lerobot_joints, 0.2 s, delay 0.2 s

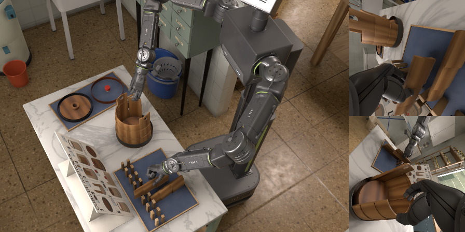R joints 96 47 -137 106 11 -13 50, 517 -169 223, 36 -8 -93, 36 93 6, 38, tips 12 14 105, 20 64 105, 5 65 105, -9 34 54, -18 33 48. L joints 75 41 -123 78 53 -14 -24, 574 244 119, 50 35 -79, -17 94 31, 4, tips 14 -32 104, 20 -49 106, 6 -48 105, -9 -34 50, -18 -34 46. Torso joints 922. Base. Camera 836 906 1637, -26 -52 -82, -92 38 6
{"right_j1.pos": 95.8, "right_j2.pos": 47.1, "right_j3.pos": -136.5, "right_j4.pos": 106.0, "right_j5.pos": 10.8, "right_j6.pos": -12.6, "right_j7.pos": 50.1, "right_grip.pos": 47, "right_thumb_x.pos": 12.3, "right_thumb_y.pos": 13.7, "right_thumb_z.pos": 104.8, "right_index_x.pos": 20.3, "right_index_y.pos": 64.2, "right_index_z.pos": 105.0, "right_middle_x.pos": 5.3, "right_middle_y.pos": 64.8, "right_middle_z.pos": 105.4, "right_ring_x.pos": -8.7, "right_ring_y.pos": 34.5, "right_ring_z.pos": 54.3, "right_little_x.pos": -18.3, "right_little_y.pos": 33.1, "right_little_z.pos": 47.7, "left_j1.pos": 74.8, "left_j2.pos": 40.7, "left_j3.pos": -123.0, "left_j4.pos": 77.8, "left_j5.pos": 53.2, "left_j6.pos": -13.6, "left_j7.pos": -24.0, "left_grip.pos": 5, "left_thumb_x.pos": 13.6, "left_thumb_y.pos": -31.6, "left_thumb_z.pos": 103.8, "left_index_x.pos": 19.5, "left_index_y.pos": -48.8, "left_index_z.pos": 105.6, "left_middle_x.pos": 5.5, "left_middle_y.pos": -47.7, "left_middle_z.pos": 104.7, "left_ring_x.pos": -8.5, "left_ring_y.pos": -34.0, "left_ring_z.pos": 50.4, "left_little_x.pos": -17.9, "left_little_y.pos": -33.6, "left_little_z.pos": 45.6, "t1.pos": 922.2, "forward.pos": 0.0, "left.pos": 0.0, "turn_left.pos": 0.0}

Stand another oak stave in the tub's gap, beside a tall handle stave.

{"right_j1.pos": 115.5, "right_j2.pos": 31.0, "right_j3.pos": -148.6, "right_j4.pos": 108.5, "right_j5.pos": 47.2, "right_j6.pos": -5.9, "right_j7.pos": 36.5, "right_grip.pos": 48, "right_thumb_x.pos": 12.5, "right_thumb_y.pos": 13.8, "right_thumb_z.pos": 104.8, "right_index_x.pos": 20.3, "right_index_y.pos": 64.3, "right_index_z.pos": 105.0, "right_middle_x.pos": 5.3, "right_middle_y.pos": 65.0, "right_middle_z.pos": 105.4, "right_ring_x.pos": -8.7, "right_ring_y.pos": 34.2, "right_ring_z.pos": 54.9, "right_little_x.pos": -18.0, "right_little_y.pos": 33.0, "right_little_z.pos": 50.4, "left_j1.pos": 65.7, "left_j2.pos": 51.8, "left_j3.pos": -103.0, "left_j4.pos": 100.2, "left_j5.pos": 20.9, "left_j6.pos": -28.8, "left_j7.pos": -9.1, "left_grip.pos": 0, "left_thumb_x.pos": 21.4, "left_thumb_y.pos": -76.1, "left_thumb_z.pos": 69.0, "left_index_x.pos": 14.8, "left_index_y.pos": -22.0, "left_index_z.pos": 90.9, "left_middle_x.pos": 3.1, "left_middle_y.pos": -24.7, "left_middle_z.pos": 88.7, "left_ring_x.pos": -8.5, "left_ring_y.pos": -35.0, "left_ring_z.pos": 47.3, "left_little_x.pos": -18.1, "left_little_y.pos": -34.8, "left_little_z.pos": 43.5, "t1.pos": 921.8, "forward.pos": -0.1, "left.pos": 0.0, "turn_left.pos": 0.0}
